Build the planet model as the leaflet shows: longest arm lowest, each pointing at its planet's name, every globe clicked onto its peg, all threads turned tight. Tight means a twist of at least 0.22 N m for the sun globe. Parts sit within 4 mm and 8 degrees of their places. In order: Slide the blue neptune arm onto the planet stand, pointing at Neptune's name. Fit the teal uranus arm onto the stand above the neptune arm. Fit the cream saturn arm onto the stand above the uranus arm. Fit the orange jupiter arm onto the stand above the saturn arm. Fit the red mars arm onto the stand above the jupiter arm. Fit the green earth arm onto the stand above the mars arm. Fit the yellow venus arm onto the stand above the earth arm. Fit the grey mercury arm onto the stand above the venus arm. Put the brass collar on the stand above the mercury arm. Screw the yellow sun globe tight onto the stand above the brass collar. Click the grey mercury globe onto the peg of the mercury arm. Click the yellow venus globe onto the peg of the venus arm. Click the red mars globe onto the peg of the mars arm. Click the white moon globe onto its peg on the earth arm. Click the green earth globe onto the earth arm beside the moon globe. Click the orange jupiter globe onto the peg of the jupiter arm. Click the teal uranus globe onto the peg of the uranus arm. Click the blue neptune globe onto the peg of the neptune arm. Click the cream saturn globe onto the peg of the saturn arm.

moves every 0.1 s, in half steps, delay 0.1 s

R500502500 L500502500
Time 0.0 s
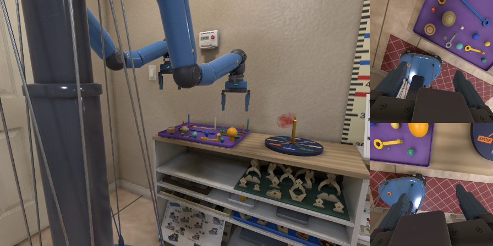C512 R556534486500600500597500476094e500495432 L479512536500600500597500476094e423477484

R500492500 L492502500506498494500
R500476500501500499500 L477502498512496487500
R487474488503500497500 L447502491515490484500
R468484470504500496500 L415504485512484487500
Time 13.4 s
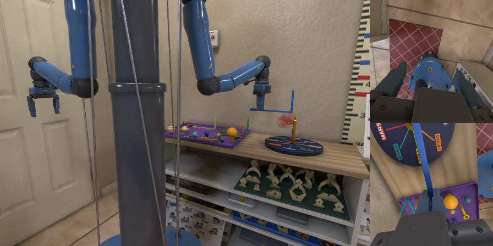C512 R598538511503600501433502426009e522503479 L330539495497600502552500585094e396505455

R564498445500596503500
R564500445499596501500
R564500445500596500500
R561498448501592499500
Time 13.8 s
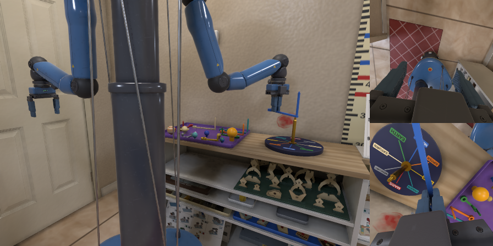C512 R612538499500600500400500491009e534500478 L330539495497600502552500585094e396505455

R554498452500584497500
R537498464499560499500
R521498478499534499500
R508500489500518500500
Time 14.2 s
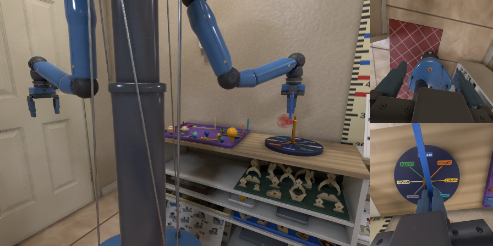C512 R624538490500600500413500549009e543496476 L331539495497600502552500585094e396505455

R503500494500508500500
hold
R499500496
hold
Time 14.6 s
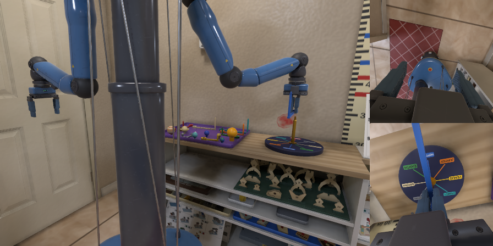C512 R626538488500600499418500557009e545495476 L330539495497600502552500585094e396505455

hold
R500512494501504499500
R503524491503506500500
R500532492
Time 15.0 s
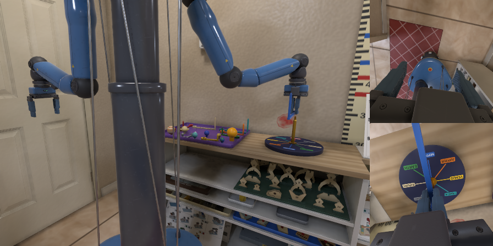C512 R627540488500600500419500558009e544495476 L330539495497600502552500585094e396505455

R500532494
R497534494
R497532497
R497532497
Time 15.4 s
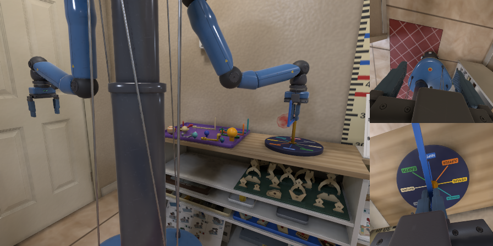C512 R627548487500600501419500559009e544495475 L330539495497600502552500585094e396505455

R497536497
R497556497
R497576497
R497580497
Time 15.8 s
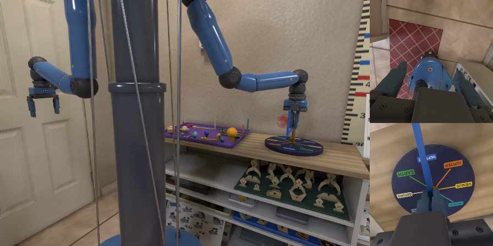C512 R627561487500600501419499559009e544495475 L330539495497600502552500585094e396505455

R497570497
R496552496
R496534496
R494522497
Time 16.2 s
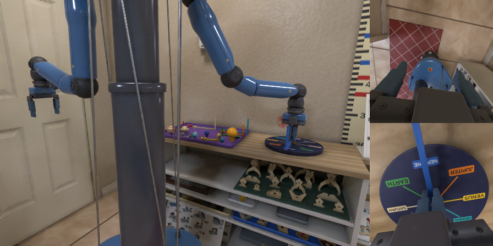C512 R627572487500600501419500559009e545495476 L330539495497600502552500585094e396505455

R494516497
R496508496
hold
hold
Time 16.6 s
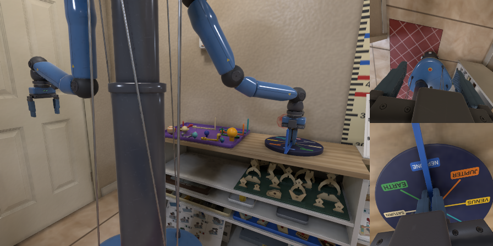C512 R627576487500600501419500559009e546494476 L330539495497600502552500585094e396505455

R494500497500500500513
hold
hold
hold
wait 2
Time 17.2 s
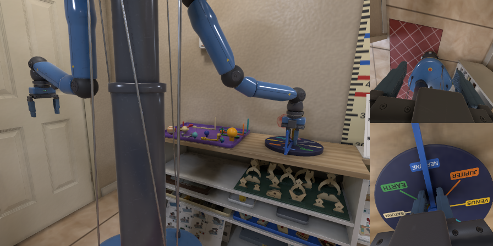C512 R627576487500600501419500559022e546494476 L330539495497600502552500585094e396505455

R497494497
R497480497
R497462497
R500438497
